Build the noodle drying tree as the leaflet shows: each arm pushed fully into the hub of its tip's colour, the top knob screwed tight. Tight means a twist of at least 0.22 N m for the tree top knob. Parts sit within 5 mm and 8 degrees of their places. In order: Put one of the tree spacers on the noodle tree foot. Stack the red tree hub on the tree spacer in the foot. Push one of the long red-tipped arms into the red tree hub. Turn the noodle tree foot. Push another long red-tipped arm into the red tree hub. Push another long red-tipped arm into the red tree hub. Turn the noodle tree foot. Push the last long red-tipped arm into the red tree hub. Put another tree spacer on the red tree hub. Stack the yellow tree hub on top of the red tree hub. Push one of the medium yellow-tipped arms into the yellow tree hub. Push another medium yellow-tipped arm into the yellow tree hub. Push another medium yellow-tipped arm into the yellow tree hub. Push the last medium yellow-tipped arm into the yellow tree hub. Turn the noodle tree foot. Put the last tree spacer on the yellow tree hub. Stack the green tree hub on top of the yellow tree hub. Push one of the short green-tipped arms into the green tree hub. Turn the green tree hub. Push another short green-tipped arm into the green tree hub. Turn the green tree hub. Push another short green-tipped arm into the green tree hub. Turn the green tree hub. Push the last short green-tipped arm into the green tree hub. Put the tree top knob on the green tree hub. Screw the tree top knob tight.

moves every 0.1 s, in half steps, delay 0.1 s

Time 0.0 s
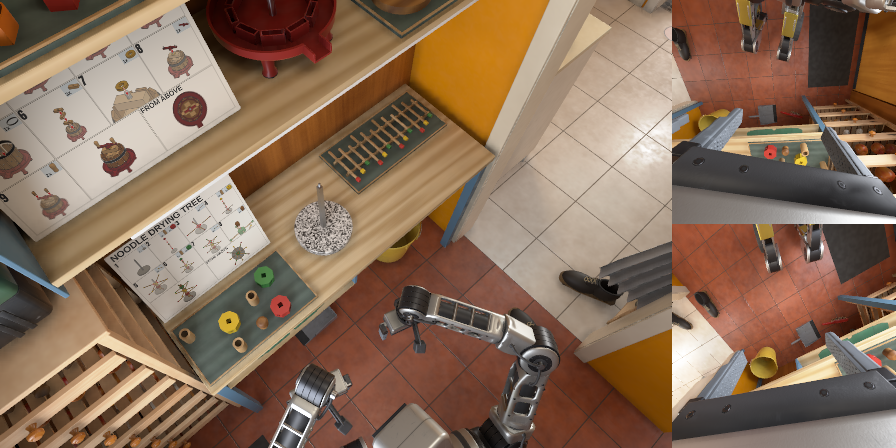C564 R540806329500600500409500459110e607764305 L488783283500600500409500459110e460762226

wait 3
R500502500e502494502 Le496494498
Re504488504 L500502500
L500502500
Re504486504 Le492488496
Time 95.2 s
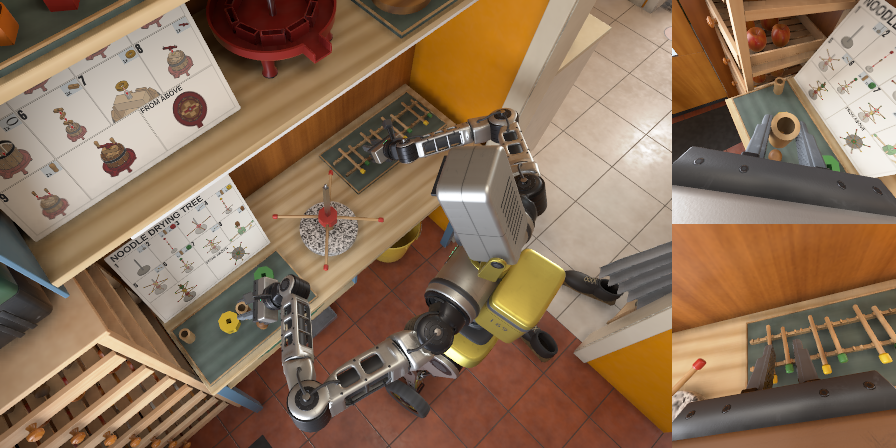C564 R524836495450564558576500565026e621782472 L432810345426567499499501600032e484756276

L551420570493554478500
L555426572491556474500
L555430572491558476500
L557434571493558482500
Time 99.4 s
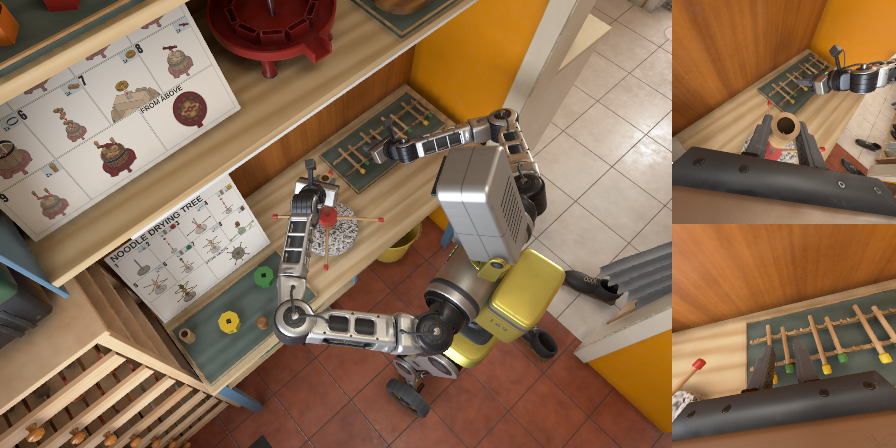C564 R524836495450564558576500565026e621782472 L490787431521564574596501472032e474750318

L500526500
L500546500
L500562500
L500572500
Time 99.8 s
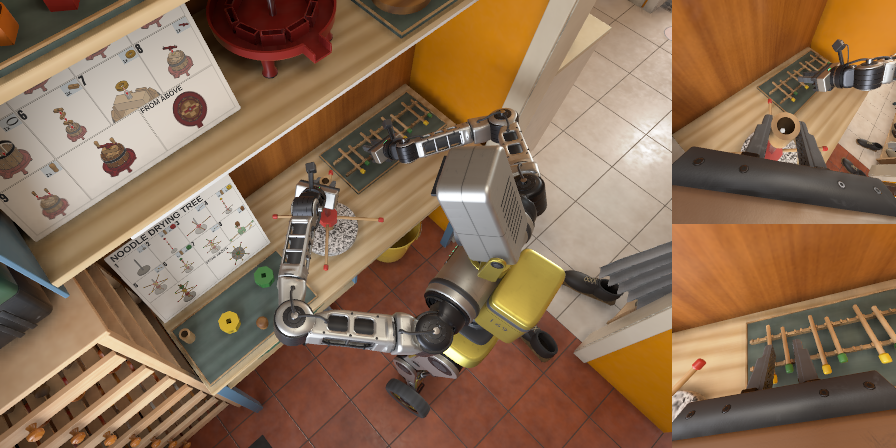C564 R524836495450564558576500565026e621782472 L490795431521564574596501472032e474754319

L500576500
L498578500
L500576498e500530508
L500574500e502528510
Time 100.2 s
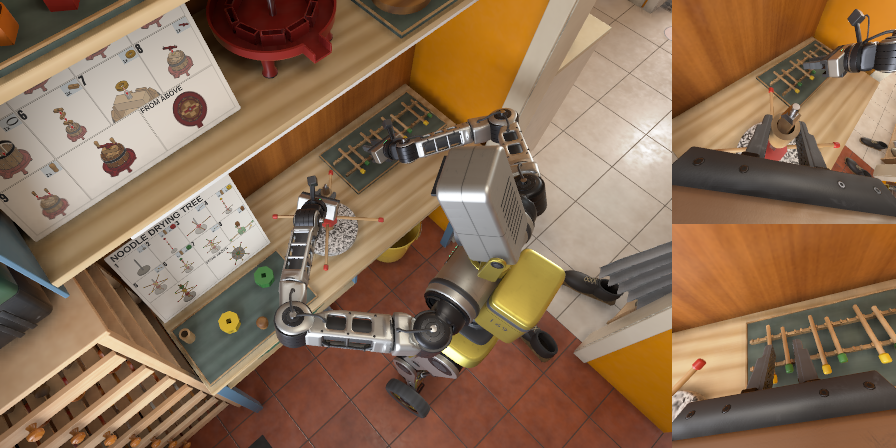C564 R524836495450564558576500565026e621782472 L490812431521564574596500472032e474762320

L500572500
L500562500
L498548498
L500530498
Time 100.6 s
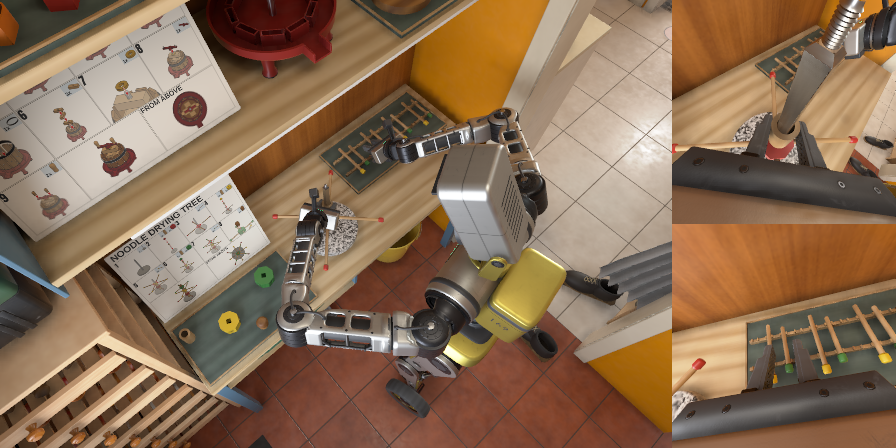C564 R524836495450564558576500565026e621782471 L490826431521564574596500472032e474769322

L500516500
L500506500
hold
hold
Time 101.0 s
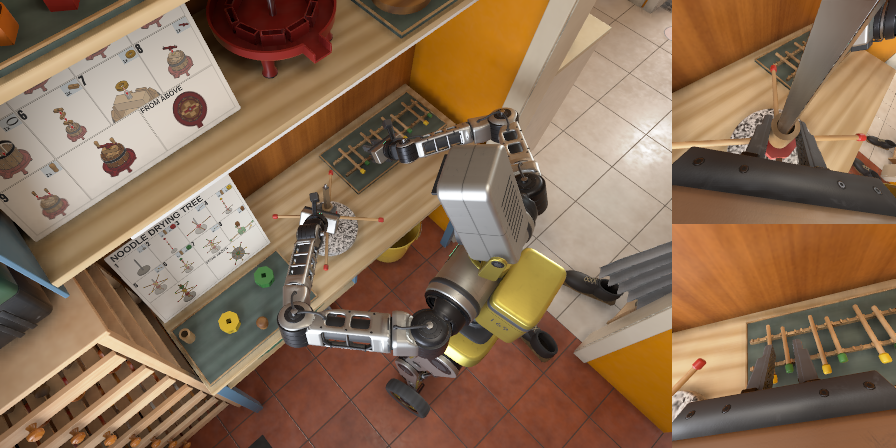C564 R524836495450564558576500565026e620781471 L490829431521564574596501472032e474770322

R500494500 L500498500500500500523
hold
R500498500
hold
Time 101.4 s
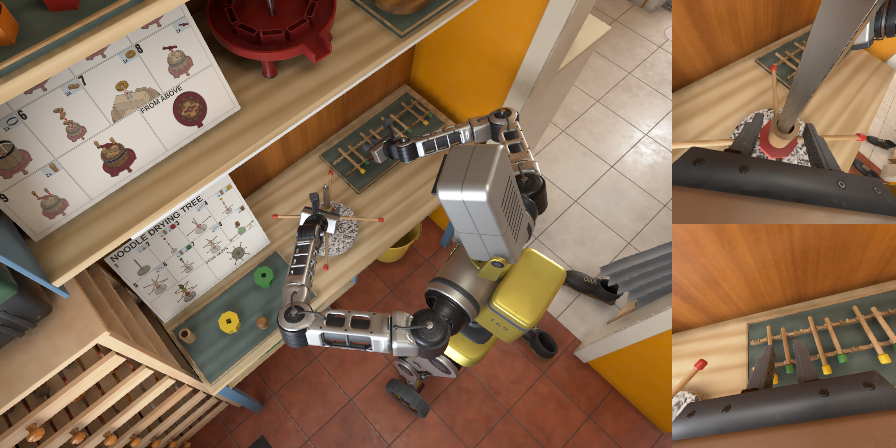C564 R524835495450564558576500565026e621781472 L490829430521564574596500472055e474770322

L498496494
L495492482
L486486467500498500500
L474482449
L457484438500496500500
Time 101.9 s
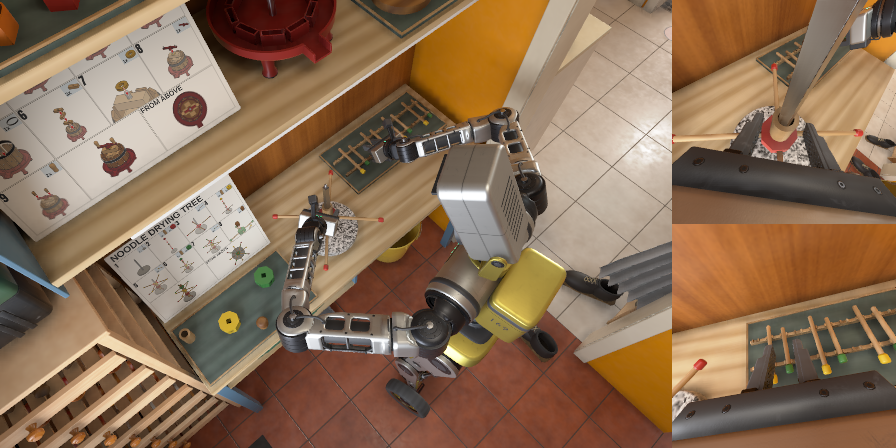C564 R524835495450564558576500565026e621781472 L489827427520564574596501473055e474769318

L435492433500492500500
L415502436500488500500
L397514441500484500500
L391520439498482498500
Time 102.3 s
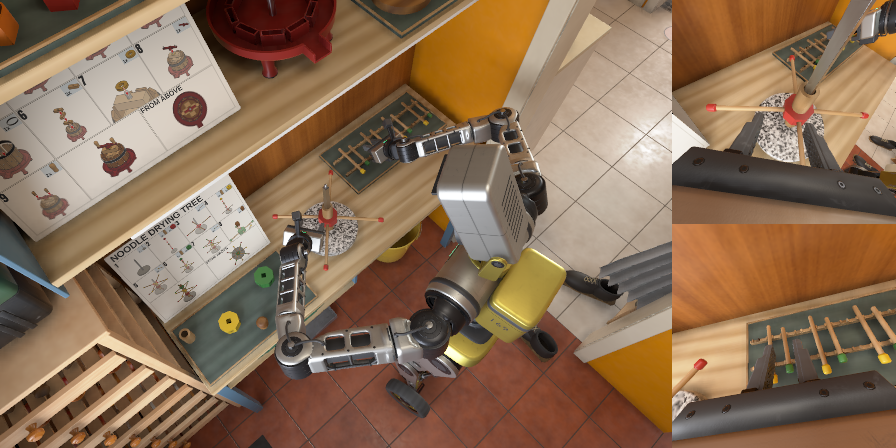C564 R524835495450564558576500565026e621781472 L475825412516564575598501479055e475769303

L393522431500480500500
L400522423500478500500
L406524414500478500500
L410524410500478500500e514500457
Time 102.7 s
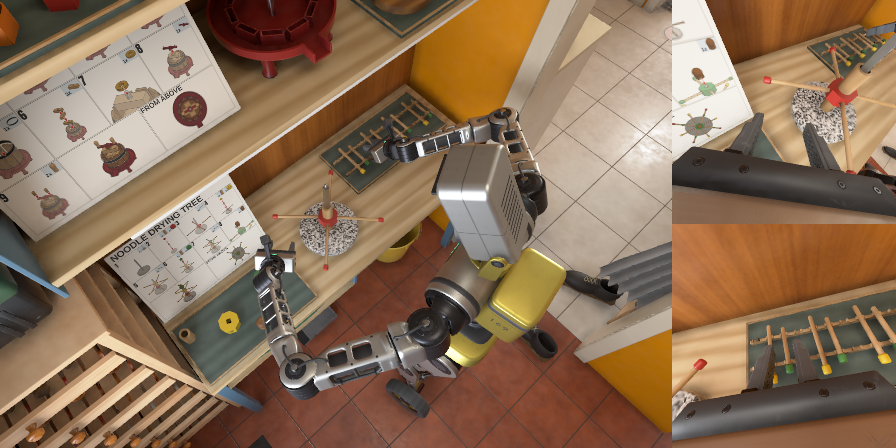C564 R524835495450564558576500565026e621781472 L450830395503564577600500496055e479774290

L414526406500478500500
L419524404500476502500
L425526397500476500500
L431524393500478500500
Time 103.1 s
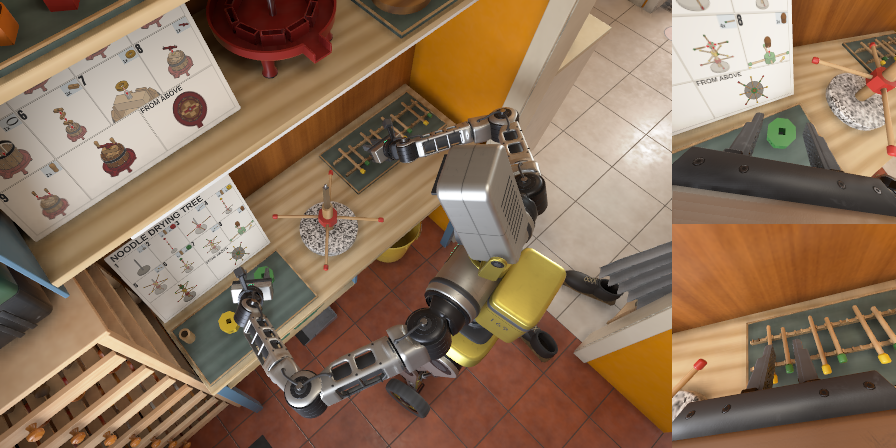C564 R524835495450564558576500565026e621781472 L433835376492564576599500510055e481774283

L443524389498478500500
L455524390498478500522
L463526396500480500500
L470530415500484500500
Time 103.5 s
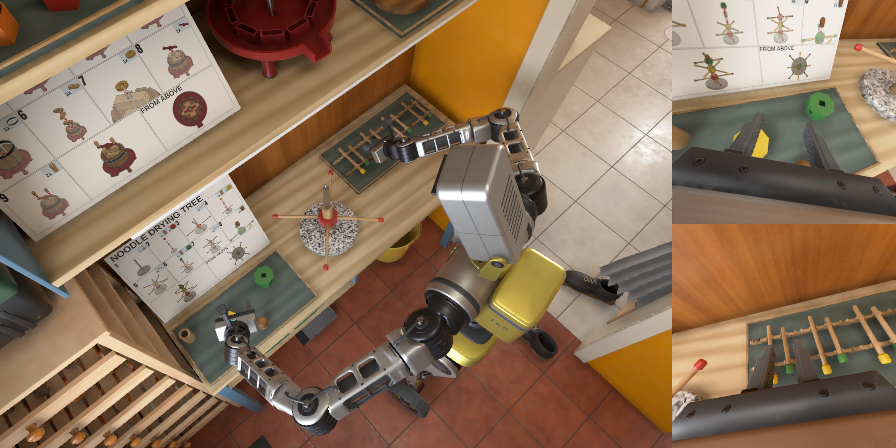C564 R524835495450564558576500565026e621781472 L420841349478565573596500529073e487775273

L478534447500488502500
L485532479500492502500
L490526500
L492516506
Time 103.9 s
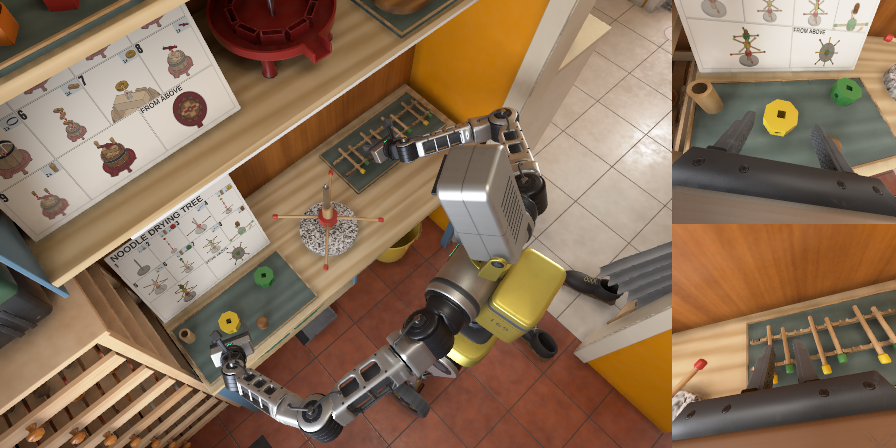C564 R524835495450564558576500565026e621781472 L416847340472564572593501536077e488777272

L496508506
L498504502
hold
hold
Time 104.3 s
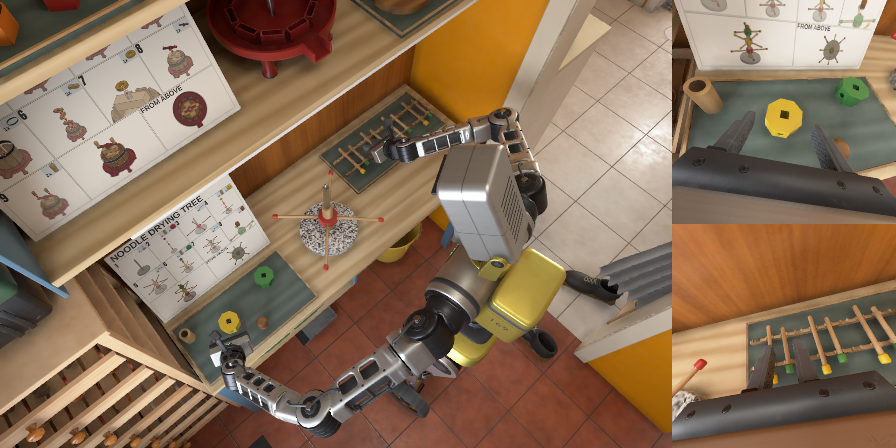C564 R524835495450564558576500565026e621781472 L415849340472564571593501536077e487779274

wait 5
L500502500
L500504500
hold
hold
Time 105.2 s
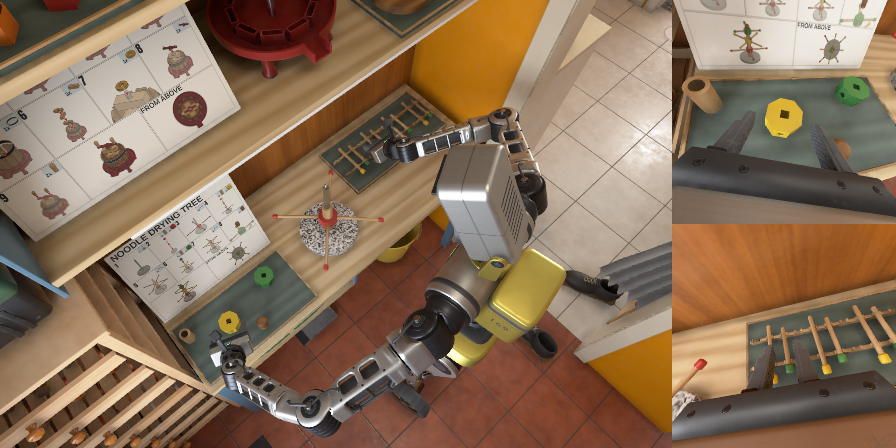C564 R524835495450564558576500565026e621781472 L415850341472564571593501536077e487779275

hold
L498508506
L497516514
L495526522500498498500
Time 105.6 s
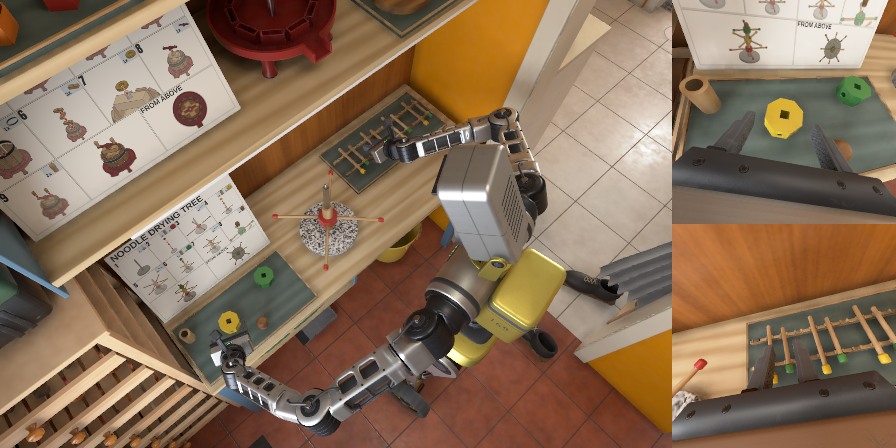C564 R524835495450564558576500565026e621781472 L415851342472564571593501536077e487780275

L491532526
L491532524
L491526520
L495518514
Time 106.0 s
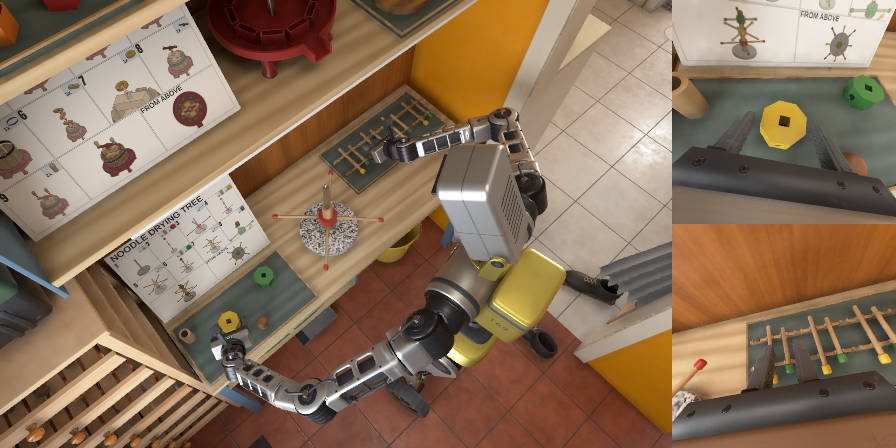C564 R524835495450564558576500565026e621781472 L413857347472564571593500537077e485785282

L496512510
hold
hold
L500500500
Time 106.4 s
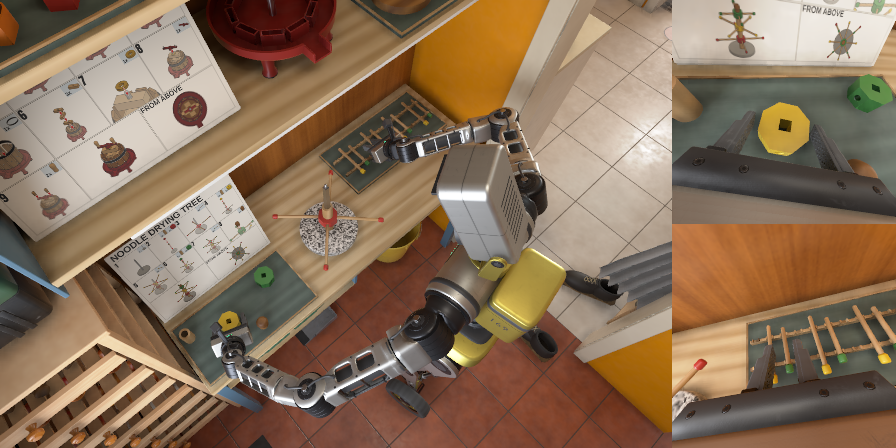C564 R524835495450564558576500565026e621781472 L412860349472564571593500537077e485787285

L500500500500500500460
L500500500500500500460
L500500500500500500460
L500500500500500500490
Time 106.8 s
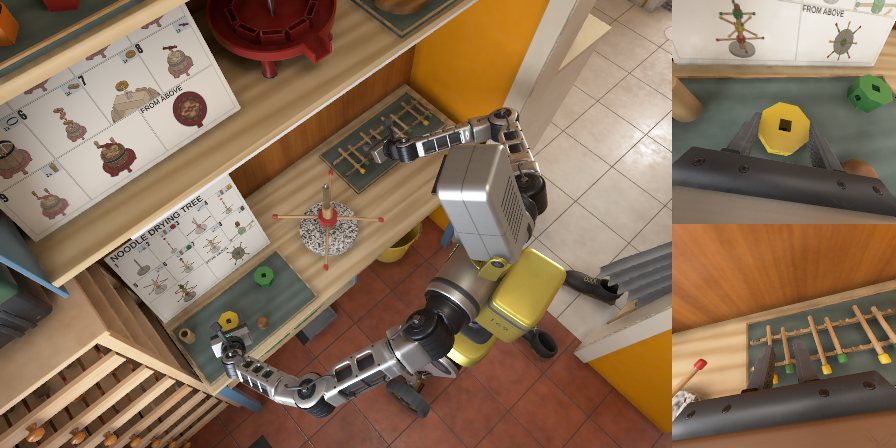C564 R524835495450564558576500565026e621781472 L412860349472564571593500537059e485787285

L500500500500500500490
L500500500500500500490
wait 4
L500488500
L502474502
L510456504500504500500
L522440509500508500500
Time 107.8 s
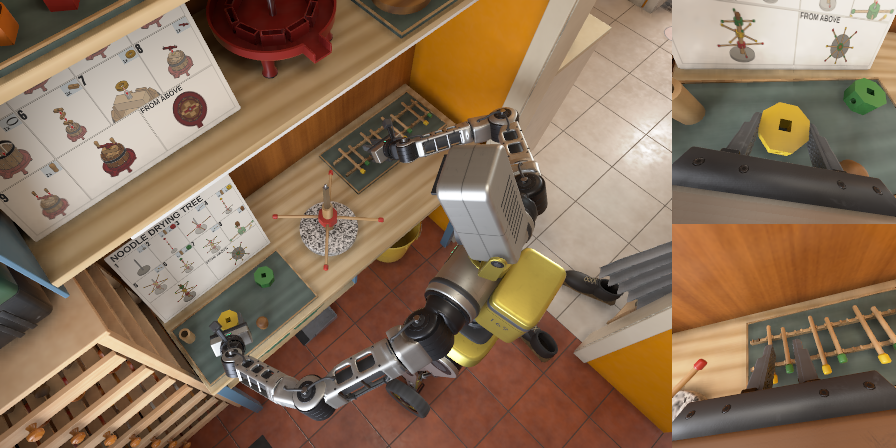C564 R524835495450564558576500565026e621781472 L412856349472565571593500537059e485786283

L543430520500516500500e502446464
L566428531500524500500
L584428540500532500500
L592430550500536500500
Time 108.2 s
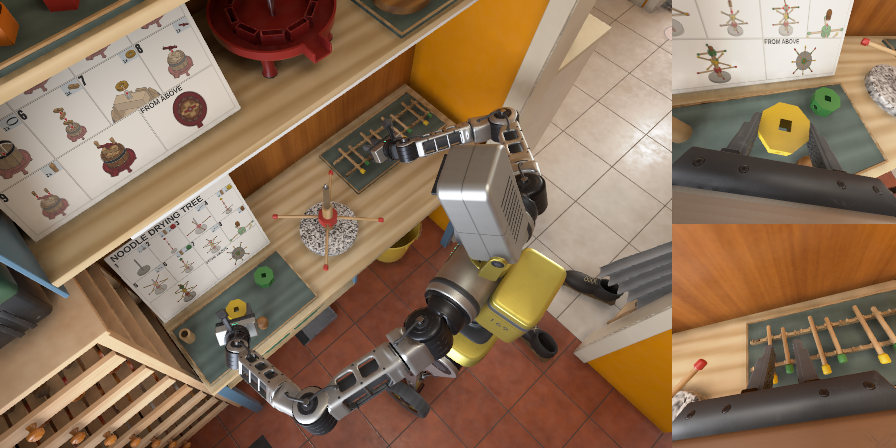C564 R524835495450564558576500565026e621781472 L424841354482565574597501524059e485775276

L593428558502540498500
L587426564502542498500
L581426566500542500500
L577426570500542500500
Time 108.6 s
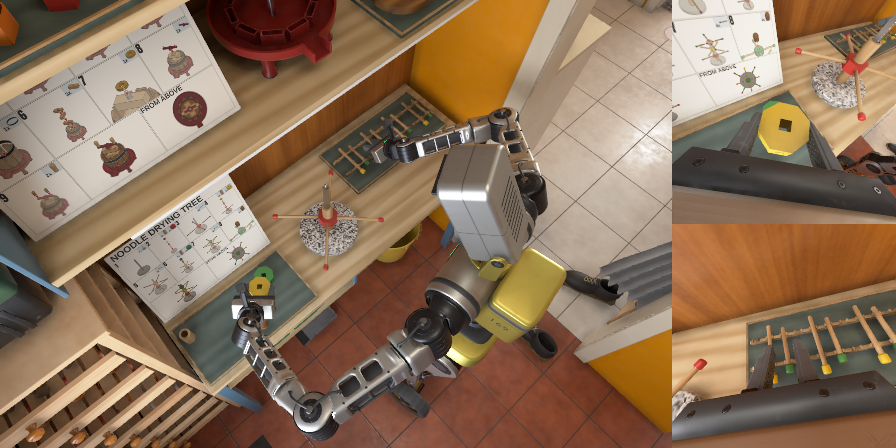C564 R524835495450564558576500565026e621781472 L445823369507565576600500490059e486769273

L574424575500542500500
L570422577500542498500
L564422579500540498500e467486568
L558424579500540500500e468482578
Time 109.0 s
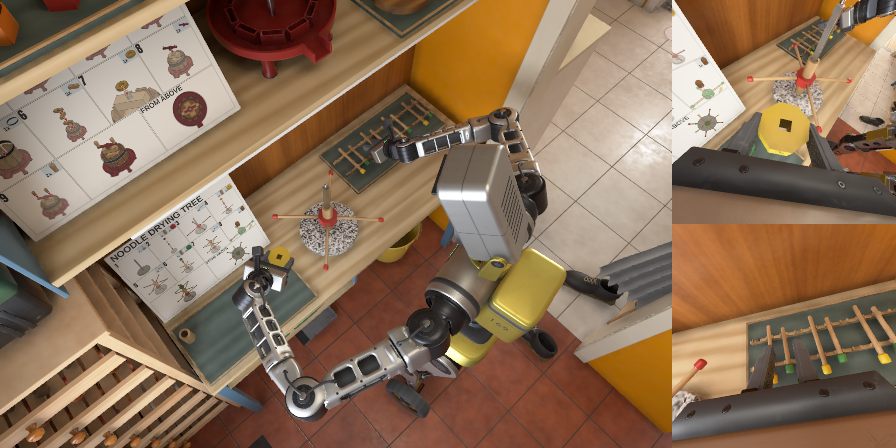C564 R524835495450564558576500565026e621781472 L459809383528565571593500463059e481768281

L550424584500542500500e470482595
L540426586502540500500e473480611
L530432583502536500500
L521442573500530500500
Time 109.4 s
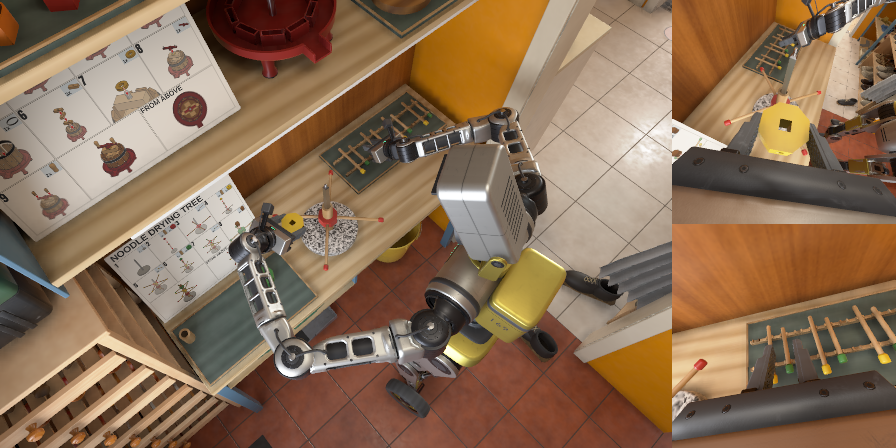C564 R524835495450564558576500565026e621781472 L469791404550565558576500435059e474762308

L512458553500522500500
L507474532500514500500
L503488516502506500500
L500494508502502500500
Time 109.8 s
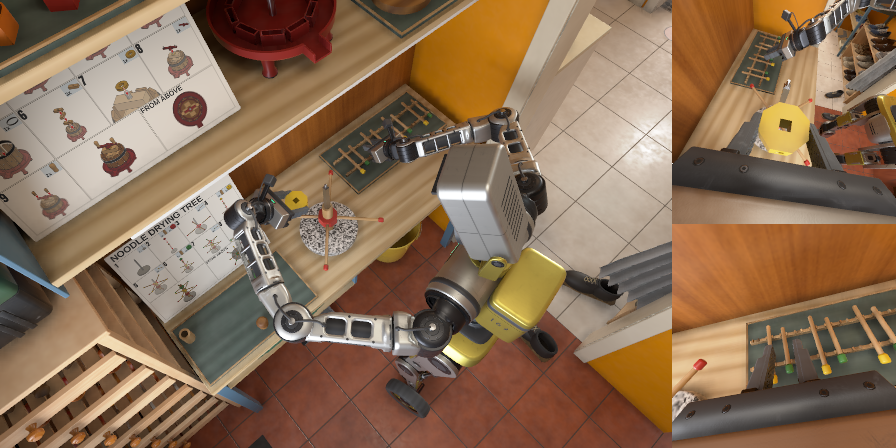C564 R524835495450564558576500565026e621781472 L471784412557564551567500426059e474760321

L500498502
hold
hold
hold
hold
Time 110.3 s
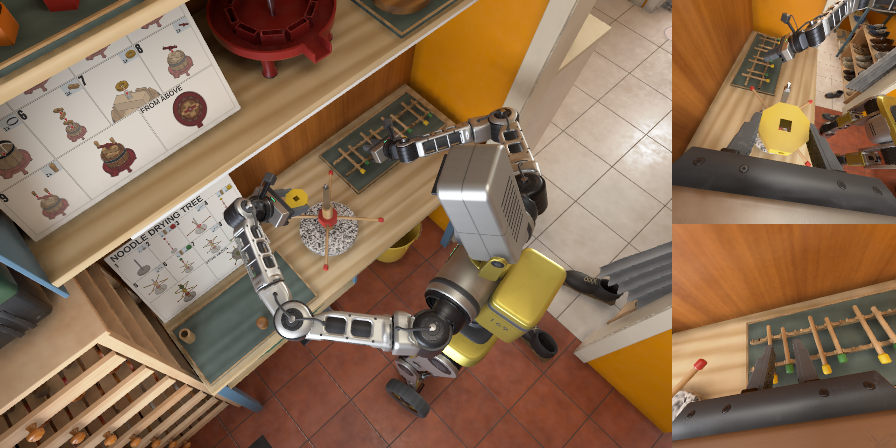C564 R524835495450564558576500565026e621781472 L471784412557564551567500426059e474759321

L510500510
L523500521
L542500536
L554502548
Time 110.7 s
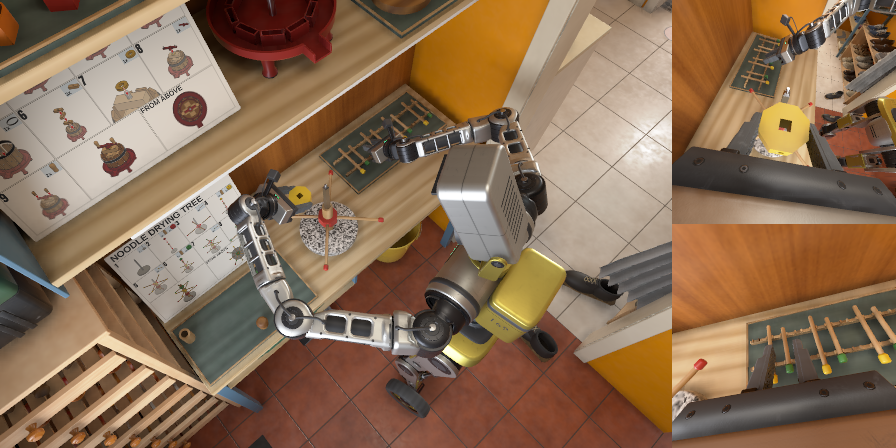C564 R524835495450564558576500565026e621781472 L476784417557564551567500426059e474760323

L556502551
L554500548500500500500
L544500538
L533500528
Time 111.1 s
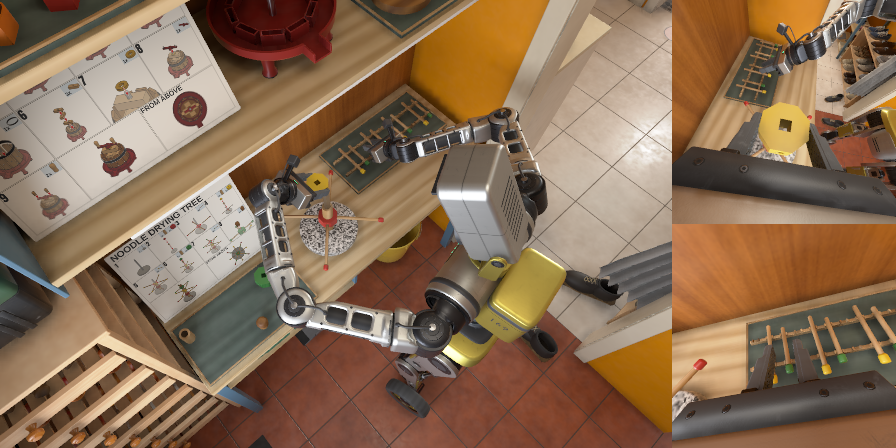C564 R524835495450564558576500565026e621781472 L487784427557565551567500426059e475760330

L521500517
L510502510
L504508504
L502514500
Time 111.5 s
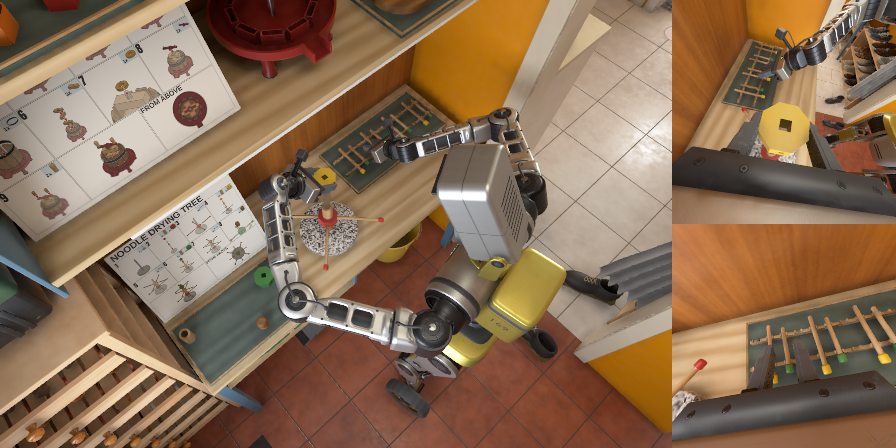C564 R524835495450564558576500565026e621781472 L490785430557564551567500426059e476760332

L500518500
L498520500
L500522500
L500520500
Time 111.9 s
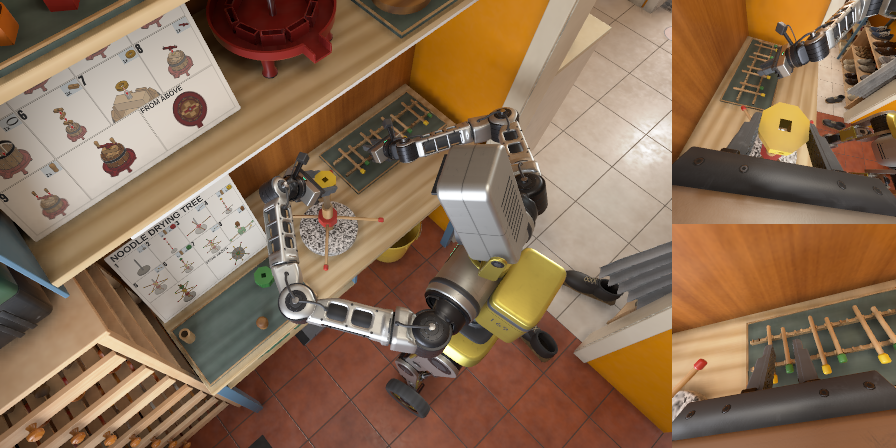C564 R524835495450564558576500565026e621781472 L490789430557564551567500426059e476762332

L500516500
L500512500
hold
hold
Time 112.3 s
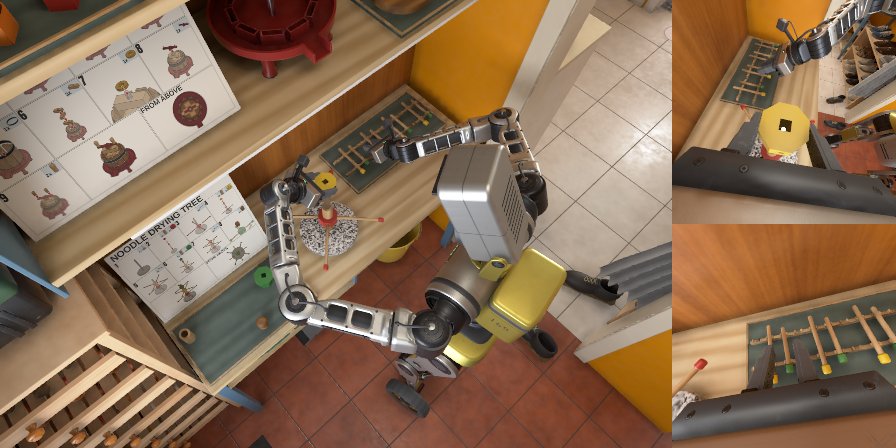C564 R524835495450564558576500565026e621781472 L491791430557564552567501426059e476763332

L500512500
hold
L500510500
hold
L500500500
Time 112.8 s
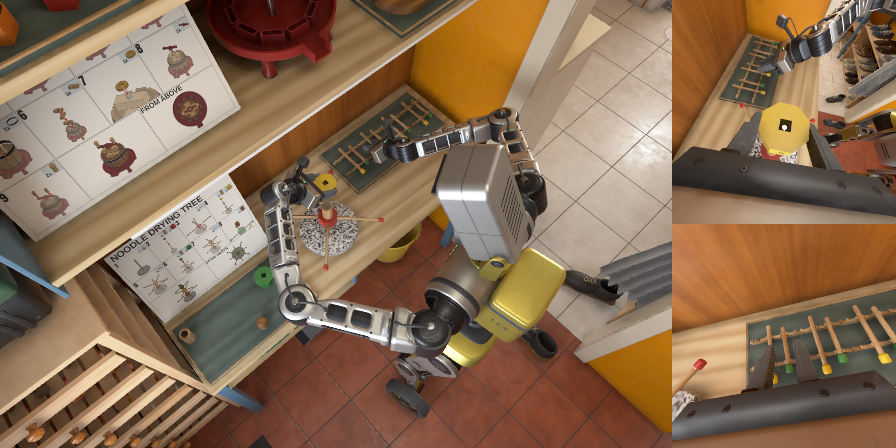C564 R524835495450564558576500565026e621781472 L491792430557564551567500426059e476764332

L500504500
L500508500
L500508500
L500506500500500502500
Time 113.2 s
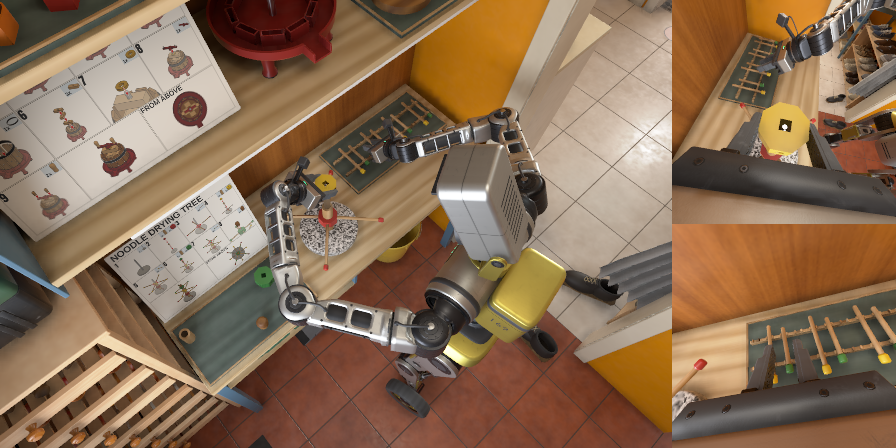C564 R524835495450564558576500565026e621781472 L491794430557564551567500426059e476764331

L500506500
L500508500
L500510500
L500508500
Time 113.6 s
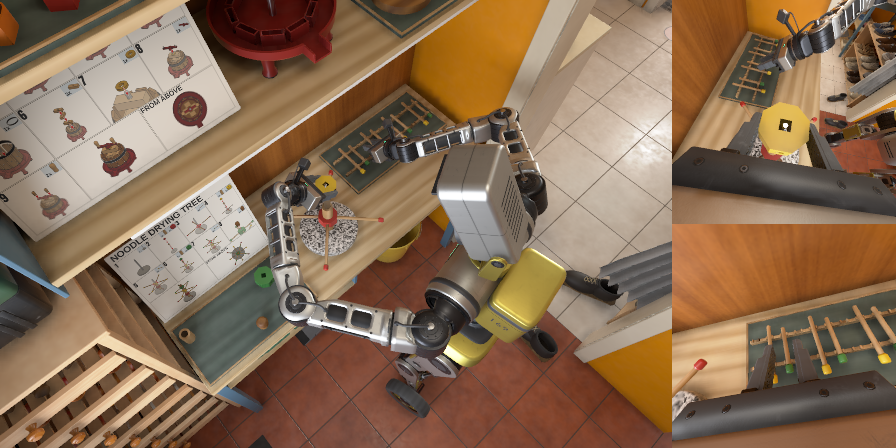C564 R524835495450564558576500565026e621781472 L491795430556565551567501426059e476765331

L500508500
L500508500
L500508500
L500506500500500502500
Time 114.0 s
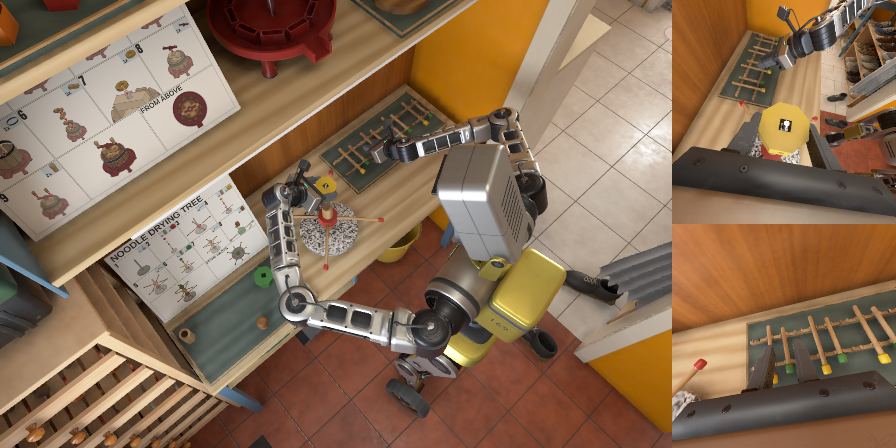C564 R524835495450564558576500565026e621781472 L491797430556565551567501426059e476766331

L500504500
L500506500
L500508500
L498508500
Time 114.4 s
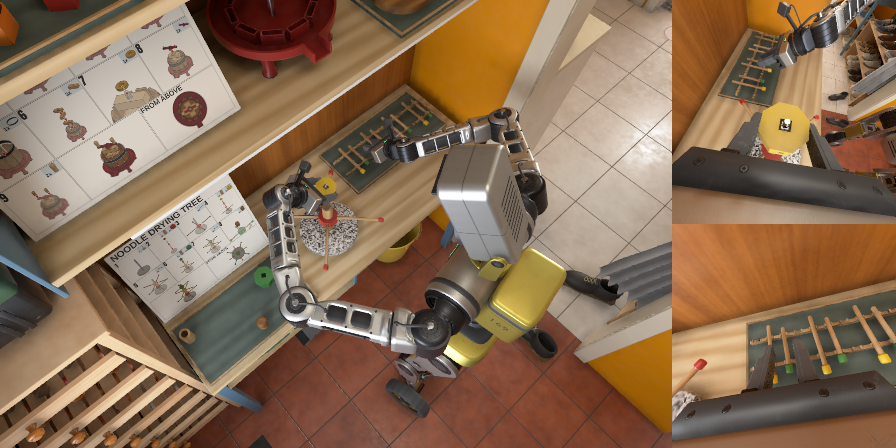C564 R524835495450564558576500565026e621781472 L491798430556565551567501426059e476766331

L498506500
L500506500
L500508500
L500508500
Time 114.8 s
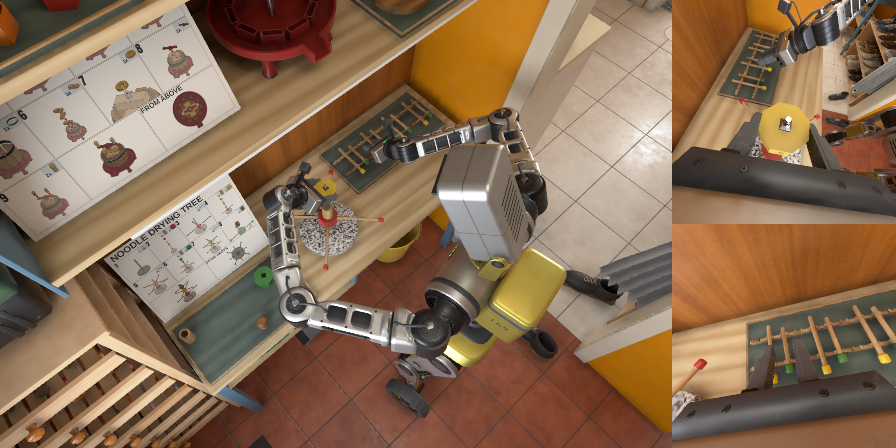C564 R524835495450564558576500565026e621781472 L490800430556565551567501426059e476767331

L498508500
L498508500500500502500
L498508500
L498506500
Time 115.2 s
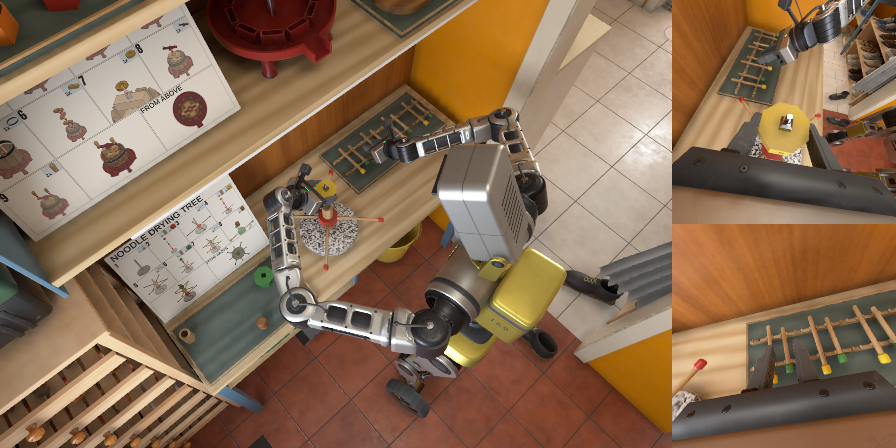C564 R524835495450564558576500565026e621781472 L491801430555566551567502426059e476768331

L500506500
hold
L500504500
L500504500
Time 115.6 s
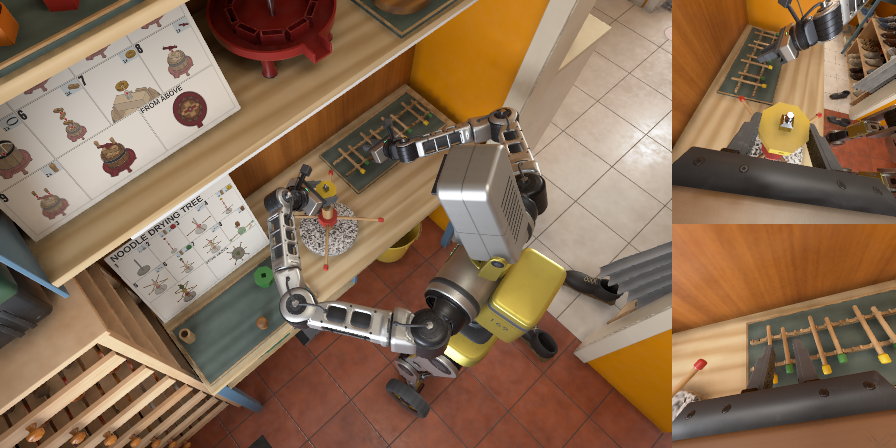C564 R524835495450564558576500565026e621781472 L491802430555566551567502426059e476768331

L498506500
L498506500
L498508500
L500508500
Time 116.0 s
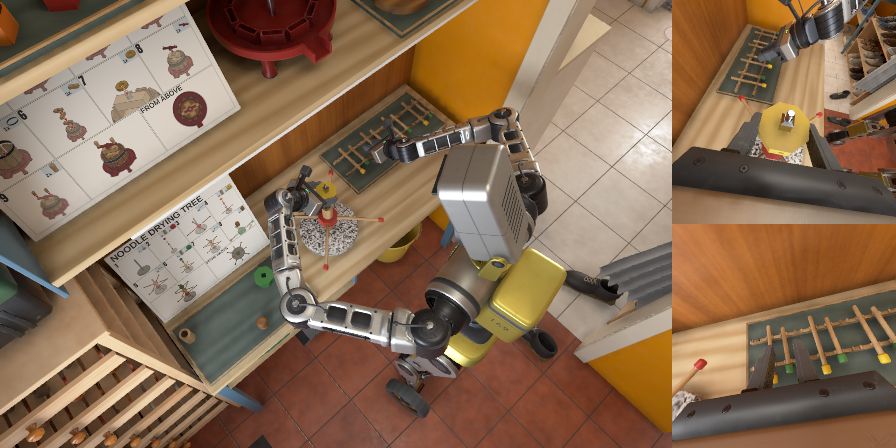C564 R524835495450564558576500565026e621781472 L491803430555566551567502426059e476769331

hold
L500502500
L500504500
L500506500
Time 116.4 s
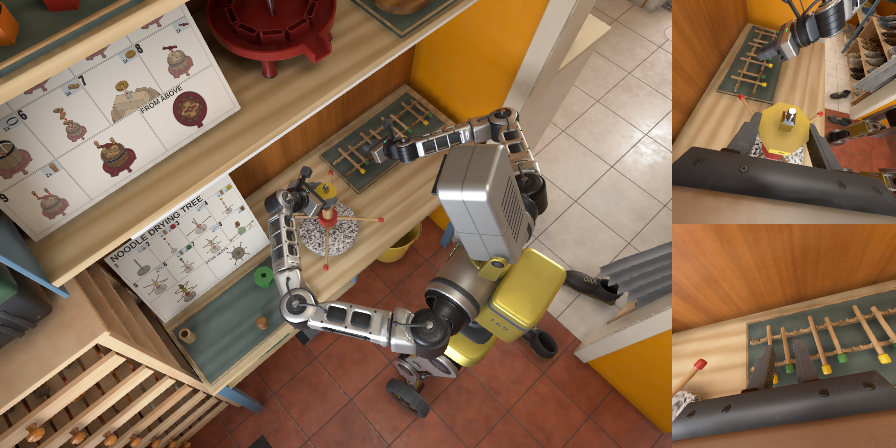C564 R524835495450564558576500565026e621781472 L491805430555566551567502426059e476769331

L500508500
L498508500
L498506500
L498506500
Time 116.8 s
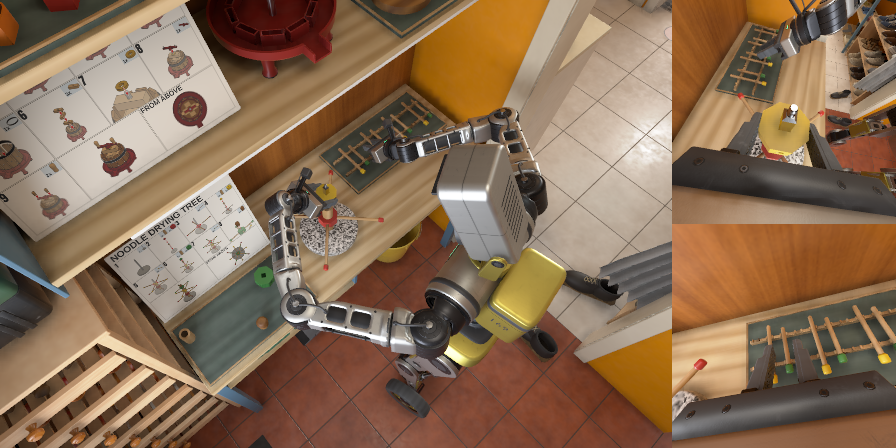C564 R524835495450564558576500565026e621781472 L491806430555566551567502426059e476770331

L498508500
L500508500
hold
L500502500
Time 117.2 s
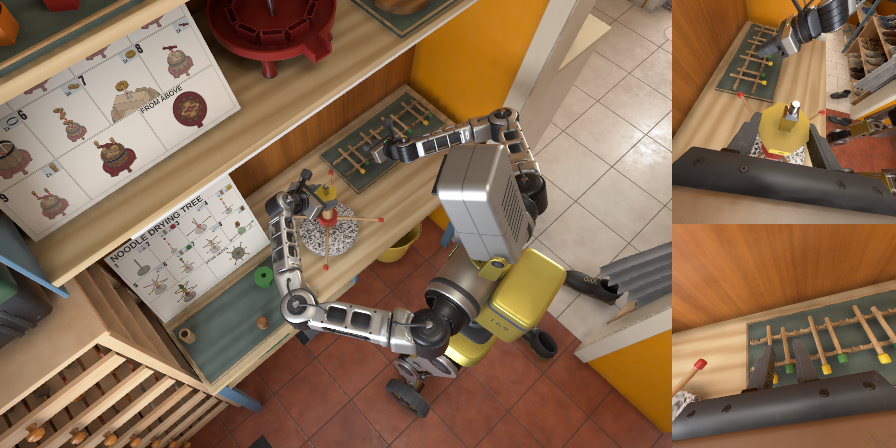C564 R524835495450564558576500565026e621781472 L491808430555566551567502426059e476771331

L500504500
L500506500
L500506500
L498506500
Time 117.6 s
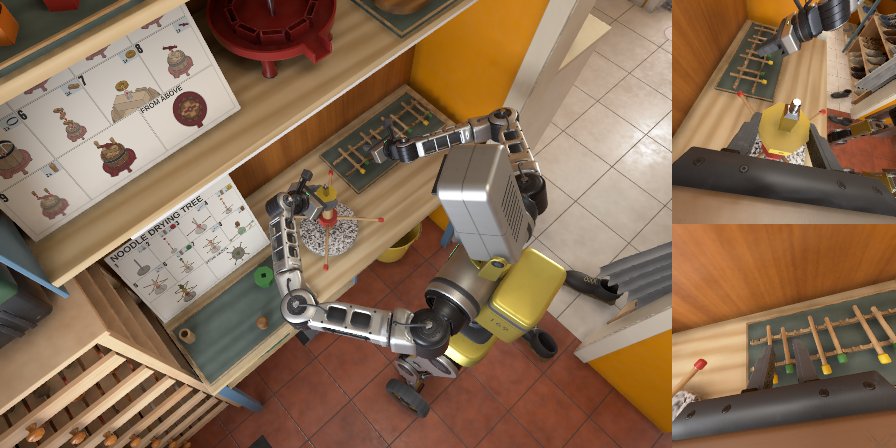C564 R524835495450564558576500565026e621781472 L491809430555566551567502426059e476771331

L498508500
L498508500
L500508500
hold
